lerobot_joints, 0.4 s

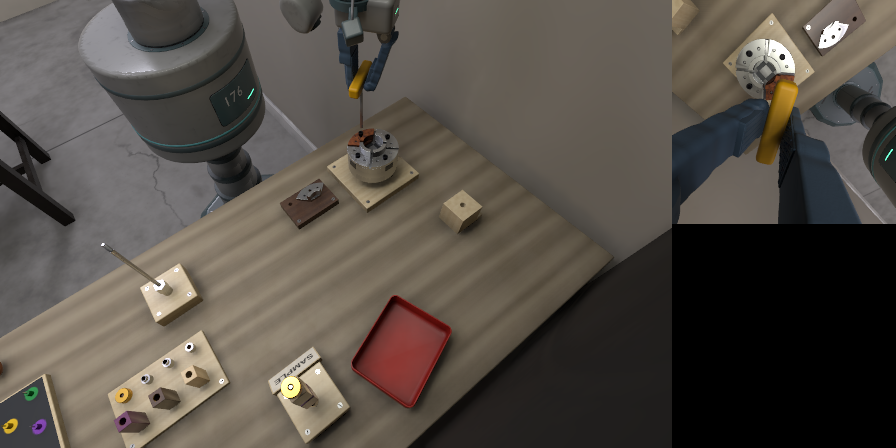R joints 2 22 119 0 39 -101, 484 -18 217, -1 0 -100, -99 -14 1, 17. Torso joints 249. Base. Camera 721 -476 621, -29 42 -86, 88 47 -7
{"j1.pos": 2.4, "j2.pos": 22.2, "j3.pos": 119.4, "j4.pos": 0.4, "j5.pos": 38.6, "j6.pos": -100.6, "grip.pos": 18, "t1.pos": 249.2, "forward.pos": 0.0, "left.pos": 0.0, "turn_left.pos": 0.0}

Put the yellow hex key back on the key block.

{"j1.pos": 3.5, "j2.pos": 28.7, "j3.pos": 105.7, "j4.pos": 0.4, "j5.pos": 46.1, "j6.pos": -96.6, "grip.pos": 0, "t1.pos": 249.1, "forward.pos": 0.0, "left.pos": 0.0, "turn_left.pos": 0.0}
